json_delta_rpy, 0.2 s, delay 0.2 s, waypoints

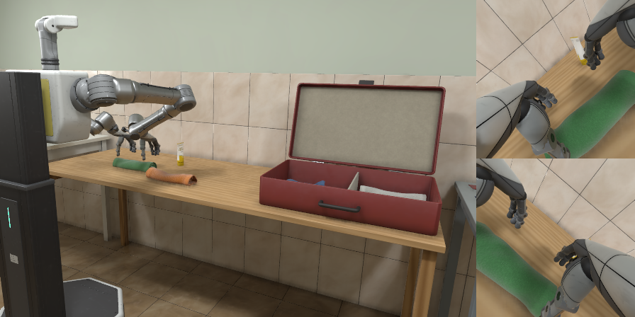R 597 -31 94, 6 0 -100, 99 8 6, 90, tips 10 -2 134, 25 104 135, 7 104 135, -11 104 131. L 604 137 94, 7 0 -100, -98 16 -7, 89, tips 10 2 134, 25 -103 136, 6 -103 135, -11 -104 131. Base. Camera -931 -1300 518, 88 41 -22, 43 -90 3

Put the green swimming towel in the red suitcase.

{"right": {"position": {"x": -0.7, "y": 10.8, "z": -8.0}, "rotation": {"roll": 0.1, "pitch": -0.4, "yaw": 0.0}, "thumb": {"thumb_x": -0.2, "thumb_y": 0.1, "thumb_z": 0.0}, "index": {"index_x": 0.0, "index_y": 0.2, "index_z": 0.0}, "middle": {"middle_x": 0.0, "middle_y": 0.2, "middle_z": 0.0}, "ring": {"ring_x": 0.0, "ring_y": 0.2, "ring_z": 0.0}}, "left": {"position": {"x": -0.7, "y": 10.8, "z": -6.0}, "rotation": {"roll": 0.0, "pitch": 0.1, "yaw": 0.0}, "grip": 0.85, "thumb": {"thumb_x": -0.2, "thumb_y": -0.1, "thumb_z": 0.0}, "index": {"index_x": 0.0, "index_y": -0.2, "index_z": 0.0}, "middle": {"middle_x": 0.0, "middle_y": -0.2, "middle_z": 0.0}, "ring": {"ring_x": 0.0, "ring_y": -0.2, "ring_z": 0.0}}, "base": {"forward": 0.0, "left": 0.4, "turn_left": 0.0}}
